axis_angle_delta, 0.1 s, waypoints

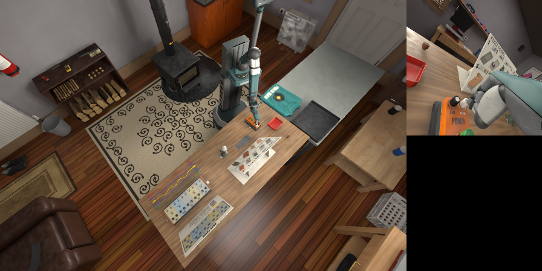R 577 -132 84, 28 -8 -96, 92 -27 30, 0, tips 21 44 81, 17 48 125, 6 44 75. Base. Camera 1134 -807 1551, -41 12 -90, 42 90 -7

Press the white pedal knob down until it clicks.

position: 0.1 0.2 -0.3; rotation: -0.25 0.78 -0.57 0.1; gripper: 0.1; thumb: 0.0 0.0 0.1; index: 0.0 0.1 0.0; middle: 0.0 0.0 0.0
base: 0.0 0.0 -0.1
